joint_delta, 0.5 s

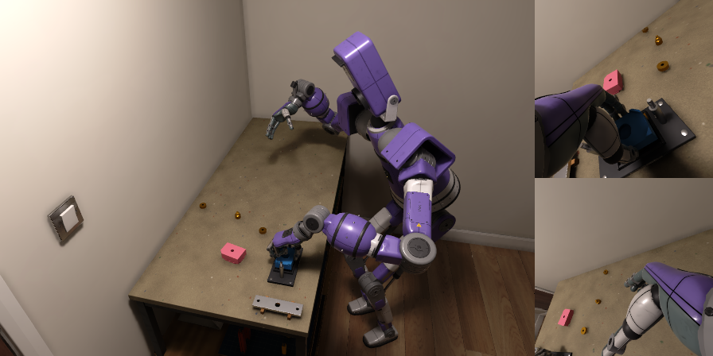R joints 23 55 49 137 -93 92 -86, 393 -296 267, 30 81 -51, 73 -54 -42, 96, tips 15 -12 123, 21 106 124, 4 106 125, -13 107 122. L joints 71 58 -47 115 57 -63 19, 514 197 47, 0 0 -100, -87 49 0, 50, tips 15 -14 124, 24 -79 126, 6 -79 125, -11 -43 56. Torso joints 375. Base. Camera 744 1070 975, -17 -81 -56, -97 24 -5

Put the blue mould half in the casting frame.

R500500499500500500500500 L483495494489484520497485t503465490i498518496m500519495r500500500 B500500500
